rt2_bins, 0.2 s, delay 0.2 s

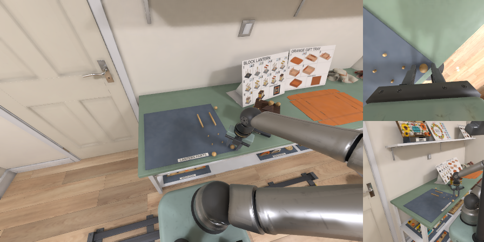R 259 -200 22, 0 -1 -100, -71 -70 1, 39. Base. Camera 9 133 588, 64 -15 -75, -22 -98 0

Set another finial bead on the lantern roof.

0 128 128 128 128 128 128 255 128 128 128
